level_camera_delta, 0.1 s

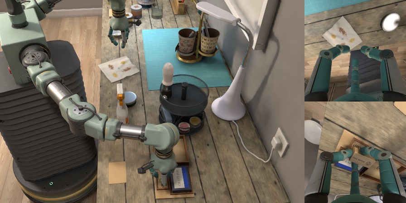R 41 995 635, 0 100 0, -6 0 100, 24, tips 0 -16 144, 20 10 145, -20 10 146. L -150 838 1289, 0 100 0, 42 0 -91, 31, tips 0 24 146, 21 -12 147, -21 -12 147. Base. Camera 1065, 0 69 72, 100 0 0

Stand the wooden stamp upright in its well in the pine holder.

R501501500500500500485t500505498i478496490m523495489 L500500500500500500501t500500500i500500500m500500500 B500500500
